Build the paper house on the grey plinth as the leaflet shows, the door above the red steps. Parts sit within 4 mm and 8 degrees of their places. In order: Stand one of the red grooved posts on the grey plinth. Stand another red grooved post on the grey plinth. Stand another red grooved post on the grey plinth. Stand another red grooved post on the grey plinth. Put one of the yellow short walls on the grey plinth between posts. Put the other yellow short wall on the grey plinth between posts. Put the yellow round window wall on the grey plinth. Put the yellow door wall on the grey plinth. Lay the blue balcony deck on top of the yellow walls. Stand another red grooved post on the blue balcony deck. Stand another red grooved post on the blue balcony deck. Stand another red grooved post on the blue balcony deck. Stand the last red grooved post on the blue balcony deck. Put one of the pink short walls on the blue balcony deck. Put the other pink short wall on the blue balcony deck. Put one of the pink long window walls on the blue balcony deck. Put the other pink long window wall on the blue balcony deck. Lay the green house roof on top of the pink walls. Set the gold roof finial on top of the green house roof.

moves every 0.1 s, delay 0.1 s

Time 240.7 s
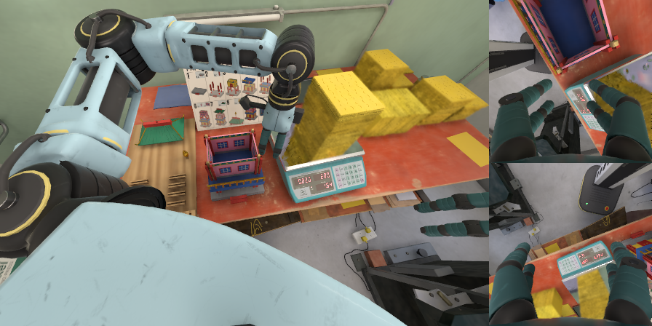C560 R591569261500600500403500522112t519434631i519566631m481566631r481434631e621537195 L520592320498600495530505595052t518534631i519466631m481466631r481534631e445540332 E525560

hold
L497493501
L494487503
L485485510501499500500
L475489518501498500500
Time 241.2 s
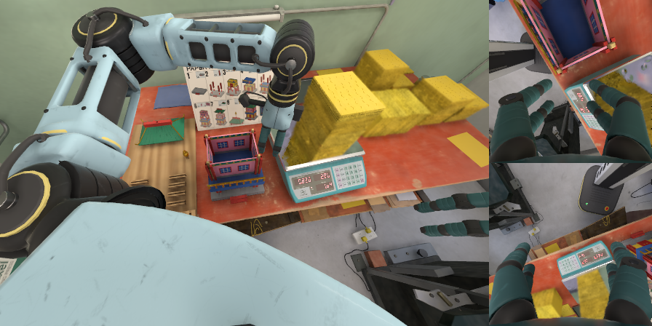C560 R591569261500600500403500522112t519434631i519566631m481566631r481434631e621537195 L518589321498600495530505595052t518534631i519466631m481466631r481534631e443539332 E525560

L464497528502496500500
L455505536502495500500
L449510540503494500500
L446513542503494500500
L445514543504494500500
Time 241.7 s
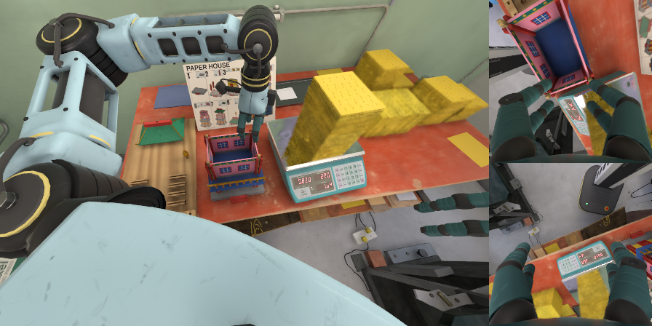C560 R591569261500600500403500522112t519434631i519566631m481566631r481434631e621537195 L502591335499600498524502597052t518534631i519466631m481466631r481534631e427542328 E525560

L445515543504494500500
L445515542504494501500
L444515542504493501500
L443516541504493501500
L442518539504493500500
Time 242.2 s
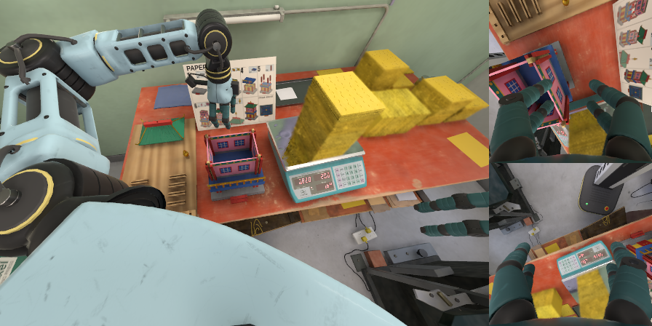C560 R591569261500600500403500522112t519434631i519566631m481566631r481434631e621537195 L481597352500600502515498599052t518534631i519466631m481466631r481534631e411546321 E525560

L442519537504494500500
L441520535504494500500
L441521533504494501500
L440522532504493501500
L439523530504493501500
